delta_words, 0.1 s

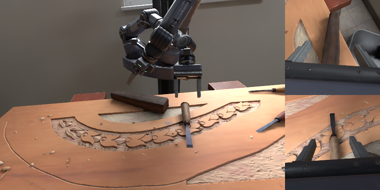R 155 336 564, -10 71 -70, -99 0 14, 76. L -58 302 695, -53 80 29, 48 0 88, 99. Camera 1252, -4 50 87, 100 8 0

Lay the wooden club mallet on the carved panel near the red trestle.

R up 13 near 2 tipaway 0 L right 0
